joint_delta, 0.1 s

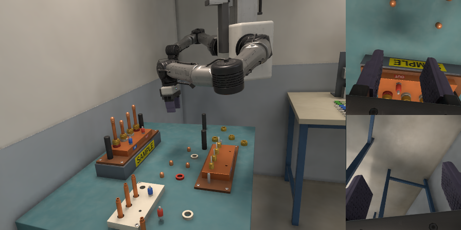R joints 5 102 -13 138 -87 76 -135, 309 -399 278, 0 0 -100, 0 -100 0, 94. L joints 76 50 -81 119 84 -96 36, 435 221 228, -7 4 -100, 53 85 0, 51. Torso joints 453. Base. Camera 605 1237 519, -15 -94 -30, -98 18 -8

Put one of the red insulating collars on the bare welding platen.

R498499501500498501501500 L491583477491482524318500 T501 B500500500
